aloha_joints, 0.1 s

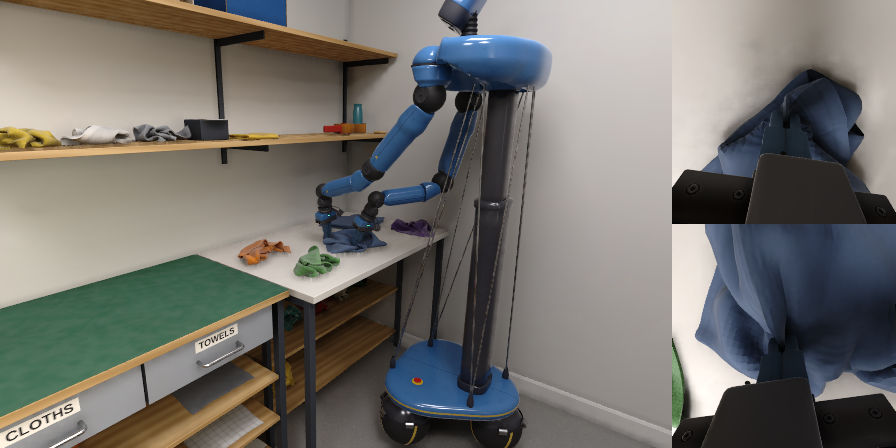R joints -49 9 75 -15 -65 68, 438 117 838, 41 11 -91, -21 -96 -21, 4. L joints -9 35 37 11 -69 -6, 614 87 836, 4 -19 -98, -21 -96 18, 5. Torso joints 795. Base. Camera -503 1609 1383, 56 -79 -25, -82 -58 1
[-0.162, 0.618, 0.652, 0.196, -1.203, -0.107, 0.05, -0.857, 0.163, 1.314, -0.265, -1.126, 1.181, 0.05, 0.795, 0.000, 0.000, 0.000]

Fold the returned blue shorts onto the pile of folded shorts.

[-0.161, 0.601, 0.693, 0.192, -1.221, -0.073, 0.00, -0.847, 0.149, 1.343, -0.250, -1.132, 1.139, 0.06, 0.795, 0.000, 0.000, 0.000]
